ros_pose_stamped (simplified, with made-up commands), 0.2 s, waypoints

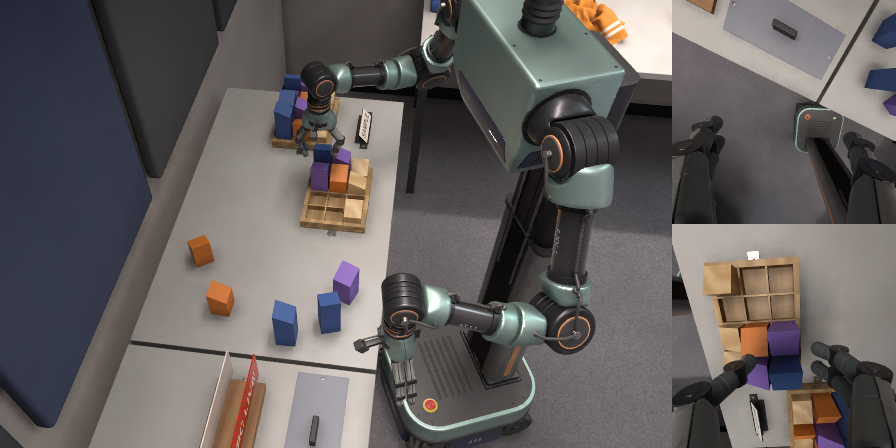R 382 -346 166, 0 0 -100, 92 -39 0, 59, tips 0 -39 145, 12 37 147, -12 38 147. L 403 341 222, 0 0 -100, 0 -100 0, 126, tips 0 75 145, 12 -74 147, -12 -74 147. Base. Camera 663 884 1365, -16 -62 -77, -97 26 0
right_pose: {position: {x: 0.3817, y: -0.3461, z: 0.1664}, orientation: {x: 0.834, y: 0.551, z: 0.000, w: 0.002}}
right_gripper: {position: 0.0593}
right_thumb: {thumb_x: 0.0000, thumb_y: -0.0390, thumb_z: 0.1454}
right_index: {index_x: 0.0115, index_y: 0.0374, index_z: 0.1467}
right_middle: {middle_x: -0.0115, middle_y: 0.0375, middle_z: 0.1467}
left_pose: {position: {x: 0.4034, y: 0.3410, z: 0.2221}, orientation: {x: 1.000, y: 0.000, z: -0.001, w: 0.001}}
left_gripper: {position: 0.1261}
left_thumb: {thumb_x: 0.0000, thumb_y: 0.0751, thumb_z: 0.1454}
left_index: {index_x: 0.0115, index_y: -0.0741, index_z: 0.1465}
left_middle: {middle_x: -0.0115, middle_y: -0.0741, middle_z: 0.1465}
base: {forward: 0.0000, left: 0.0000, turn_left: 0.000}

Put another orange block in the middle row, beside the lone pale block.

right_pose: {position: {x: 0.3818, y: -0.3463, z: 0.1662}, orientation: {x: 0.832, y: 0.555, z: 0.000, w: -0.002}}
right_gripper: {position: 0.0596}
right_thumb: {thumb_x: 0.0000, thumb_y: -0.0392, thumb_z: 0.1454}
right_index: {index_x: 0.0115, index_y: 0.0378, index_z: 0.1467}
right_middle: {middle_x: -0.0115, middle_y: 0.0379, middle_z: 0.1468}
left_pose: {position: {x: 0.4032, y: 0.3413, z: 0.2221}, orientation: {x: 1.000, y: 0.000, z: 0.000, w: 0.001}}
base: {forward: 0.0127, left: -0.0236, turn_left: -0.149}
